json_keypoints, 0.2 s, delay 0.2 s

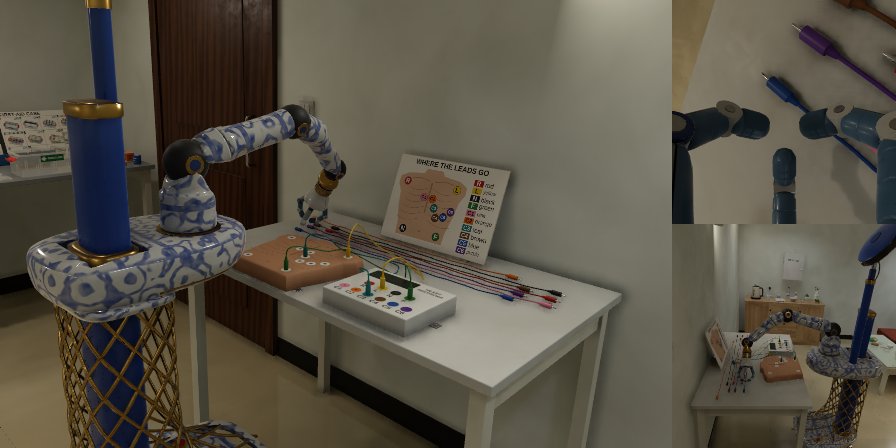R 648 196 49, 0 57 -82, -1 -82 -57, 25, tips 0 -20 133, 18 11 133, -18 10 132. Base. Camera -713 -1258 614, 69 66 -28, 70 -72 3
{"arm": {"points": [647.6, 127.6, 147.8, 648.0, 214.2, 61.8, 647.7, 177.2, 36.3], "thumb": [0.0, -20.1, 132.8], "index": [18.0, 10.5, 132.6], "middle": [-17.5, 10.5, 132.2]}, "base": [0.0, 0.0, 0.000]}

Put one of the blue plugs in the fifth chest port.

{"arm": {"points": [651.8, 169.1, 117.6, 652.9, 255.7, 31.5, 652.8, 218.6, 6.0], "index": [18.1, 10.9, 132.7], "middle": [-17.6, 10.5, 132.1]}}
